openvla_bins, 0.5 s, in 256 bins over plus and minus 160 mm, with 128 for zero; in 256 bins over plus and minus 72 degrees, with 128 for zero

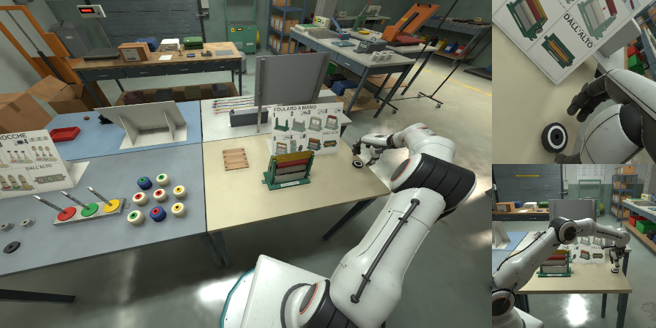R 648 -34 911, 17 63 75, -21 -73 66, 70, tips 21 21 176, 34 112 178, 9 112 178, -14 57 93, -30 56 84. Base. Camera 1543, 0 -67 -74

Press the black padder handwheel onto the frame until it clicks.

126 149 149 129 129 127 130 128 128 128 128 128 128 128 128 128 128 128 128 128 128 128 128 128 128
